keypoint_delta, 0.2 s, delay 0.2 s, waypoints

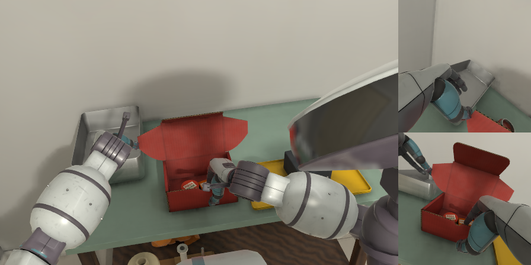R -19 813 793, -30 94 17, -8 -20 98, 28, tips 22 25 154, 22 92 155, 9 54 92. L -283 726 936, 37 66 65, 90 -7 -44, 45, tips 21 -26 153, 30 -91 155, 6 -91 155. Base. Camera 883, -4 60 80, 100 7 0

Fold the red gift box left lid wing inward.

R501510501497499492496499501t500500500i500500500m499501504 L530503467504496503496492509t500503501i500500500m500499500 B500500500
